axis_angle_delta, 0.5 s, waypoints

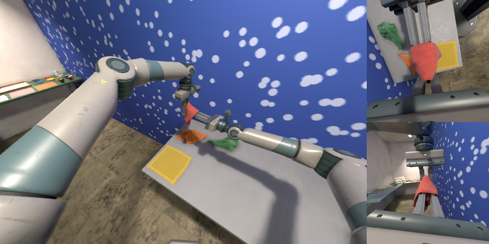R 734 -24 422, 58 82 0, 80 -56 -21, 14. L 765 24 396, 0 0 -100, -81 58 0, 14. Base. Head 3 40. Camera 143 3 853, 76 4 -65, 5 -100 0

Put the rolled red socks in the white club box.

right position: -0.7 -0.8 0.0; rotation: -0.63 -0.77 0.14 0.6; gripper: 1.4
left position: 0.0 0.0 0.0; gripper: 0.8
base: 0.0 0.0 0.0
head: 0.0 0.1
